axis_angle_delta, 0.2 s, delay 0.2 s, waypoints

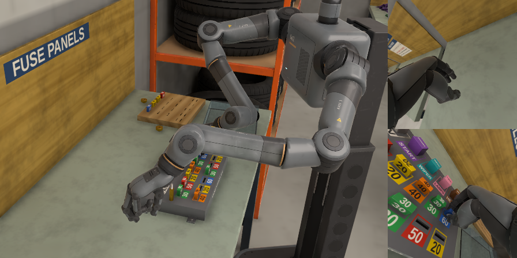R 433 -29 58, -2 -31 -95, 91 -41 12, 7, tips 15 35 123, 25 59 125, 6 59 125, -14 43 56. L 667 437 168, -1 1 -100, -98 -17 1, 30, tips 17 -24 124, 26 -70 125, 6 -70 124, -13 -40 67. Base. Camera 740 1327 872, -18 -87 -46, -98 18 5

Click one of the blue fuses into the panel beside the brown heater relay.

right position: 0.0 -0.1 1.0; gripper: 2.2; thumb: 0.1 -1.0 0.1; index: 0.1 0.9 0.0; middle: 0.0 0.9 -0.1; ring: 0.0 -0.1 0.5
left position: 0.0 0.0 0.0; rotation: 0.17 -0.37 -0.91 0.5; gripper: 3.1; thumb: 0.0 0.0 0.0; index: 0.0 0.0 0.0; middle: 0.0 0.0 0.0; ring: 0.0 0.0 0.0
base: 0.0 0.0 0.0
